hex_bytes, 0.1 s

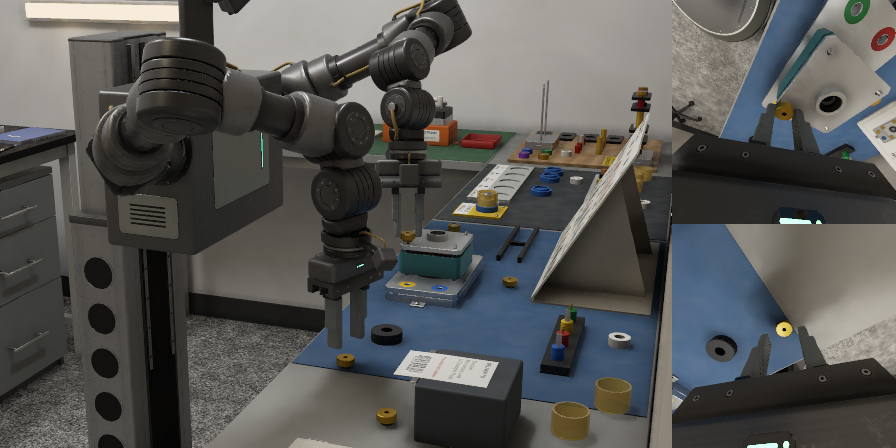R 14 516 1238, 0 100 -1, -64 0 -77, 39. L 123 460 1567, 0 97 -23, 100 0 0, 25. Base. Camera 566, 0 28 96, 100 0 0

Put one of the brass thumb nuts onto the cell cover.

800800800800800800A56800800800800800800A40800800800
